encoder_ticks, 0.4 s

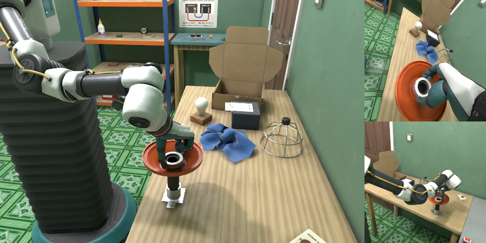R joints 34 42 59 68 -85 -69, 497 -487 143, 0 0 -100, 65 76 0, 51, tips 14 13 125, 24 78 126, 6 79 126, -10 40 66, -21 39 59. Torso joints 448. Base. Camera 496 -1055 574, 4 87 -49, 100 -6 -1
2435,2522,2716,2826,1076,1263,51,14,13,125,24,78,126,6,79,126,-10,40,66,-21,39,59,448,0,0,2048

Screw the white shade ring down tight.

2220,2553,2991,2670,1310,1824,34,17,31,122,23,70,124,6,69,123,-10,40,61,-20,39,55,448,0,0,2048
